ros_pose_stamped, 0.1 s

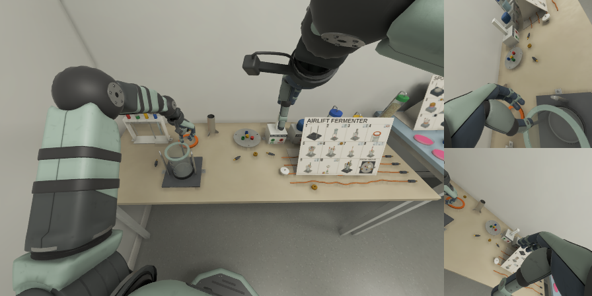R 456 -23 512, 0 0 -100, 100 0 0, 81, tips 13 -10 103, 18 89 104, 3 90 105, -11 90 102. L 586 321 217, -18 19 -97, -85 47 25, 26, tips 13 -20 105, 20 -59 105, 5 -59 105, -8 -34 55. Base. Camera 131 23 717, 66 19 -73, 28 -96 0
right_pose: {position: {x: 0.4563, y: -0.0226, z: 0.5125}, orientation: {x: -0.707, y: -0.707, z: 0.001, w: 0.000}}
right_gripper: {position: 0.0806}
right_thumb: {thumb_x: 0.0125, thumb_y: -0.0103, thumb_z: 0.1033}
right_index: {index_x: 0.0178, index_y: 0.0890, index_z: 0.1043}
right_middle: {middle_x: 0.0033, middle_y: 0.0896, middle_z: 0.1053}
right_ring: {ring_x: -0.0106, ring_y: 0.0899, ring_z: 0.1022}
left_pose: {position: {x: 0.5855, y: 0.3214, z: 0.2173}, orientation: {x: 0.500, y: -0.856, z: -0.129, w: 0.028}}
left_gripper: {position: 0.0261}
left_thumb: {thumb_x: 0.0129, thumb_y: -0.0201, thumb_z: 0.1049}
left_index: {index_x: 0.0202, index_y: -0.0587, index_z: 0.1054}
left_middle: {middle_x: 0.0053, middle_y: -0.0589, middle_z: 0.1050}
left_ring: {ring_x: -0.0084, ring_y: -0.0339, ring_z: 0.0552}
base: {forward: 0.0000, left: 0.0000, turn_left: 0.000}

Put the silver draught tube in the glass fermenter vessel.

right_pose: {position: {x: 0.4569, y: -0.0225, z: 0.5123}, orientation: {x: -0.707, y: -0.707, z: 0.001, w: 0.000}}
left_pose: {position: {x: 0.5858, y: 0.3217, z: 0.2306}, orientation: {x: 0.501, y: -0.855, z: -0.130, w: 0.029}}
left_thumb: {thumb_x: 0.0129, thumb_y: -0.0202, thumb_z: 0.1050}
left_index: {index_x: 0.0204, index_y: -0.0585, index_z: 0.1052}
left_middle: {middle_x: 0.0053, middle_y: -0.0586, middle_z: 0.1047}
left_ring: {ring_x: -0.0083, ring_y: -0.0334, ring_z: 0.0547}
